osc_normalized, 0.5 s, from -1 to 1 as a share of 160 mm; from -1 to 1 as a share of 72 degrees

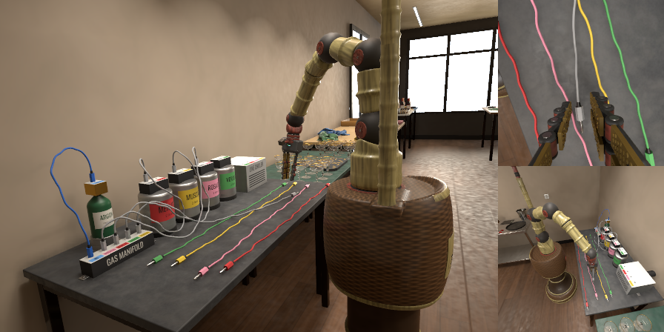R 485 -329 874, 10 12 -99, 96 -27 7, 28. Base. Camera -141 1105 1265, 50 -84 -21, -87 -50 -6

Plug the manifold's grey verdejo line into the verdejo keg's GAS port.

[-0.030, -0.106, -0.312, -0.065, 0.051, 0.045, 0.58, 0.000, 0.000, 0.000]
